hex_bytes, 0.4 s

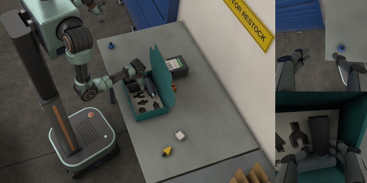R 19 1432 1047, 8 98 18, -30 -14 94, 38, tips 0 -28 146, 12 27 146, -12 27 147. L -240 1277 1497, 30 91 28, 27 20 -94, 58, tips 0 38 145, 12 -37 147, -12 -37 147. Base. Camera 1475, 0 82 57, 100 0 0

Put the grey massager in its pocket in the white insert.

800800800800800800A4F80077580980087080E80087C81280080080080080080088D800800800800800800800800800800800800
